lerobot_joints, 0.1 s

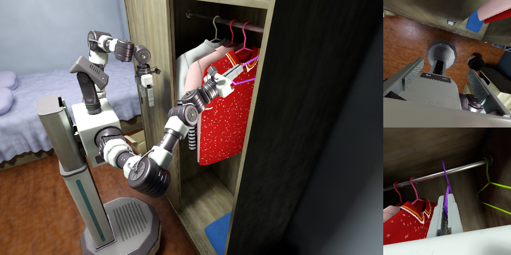R joints -13 105 50 112 -15 -30 108, 556 -414 1400, 91 0 42, 0 -100 0, 6. L joints 164 5 -105 98 -66 72 -170, 308 -23 1158, 0 0 -100, 0 -100 0, 104. Torso joints 567. Camera 1 -992 1661, 42 71 -57, 86 -51 0
{"right_j1.pos": -12.7, "right_j2.pos": 105.4, "right_j3.pos": 49.9, "right_j4.pos": 111.9, "right_j5.pos": -14.8, "right_j6.pos": -30.5, "right_j7.pos": 107.6, "right_grip.pos": 6, "left_j1.pos": 164.1, "left_j2.pos": 4.7, "left_j3.pos": -104.7, "left_j4.pos": 97.9, "left_j5.pos": -66.1, "left_j6.pos": 71.8, "left_j7.pos": -170.3, "left_grip.pos": 100, "t1.pos": 567.3}

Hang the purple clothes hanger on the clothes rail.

{"right_j1.pos": -14.7, "right_j2.pos": 105.0, "right_j3.pos": 48.9, "right_j4.pos": 112.3, "right_j5.pos": -11.5, "right_j6.pos": -31.2, "right_j7.pos": 105.9, "right_grip.pos": 0, "left_j1.pos": 164.1, "left_j2.pos": 4.7, "left_j3.pos": -104.8, "left_j4.pos": 97.9, "left_j5.pos": -66.1, "left_j6.pos": 71.9, "left_j7.pos": -170.4, "left_grip.pos": 100, "t1.pos": 567.4}
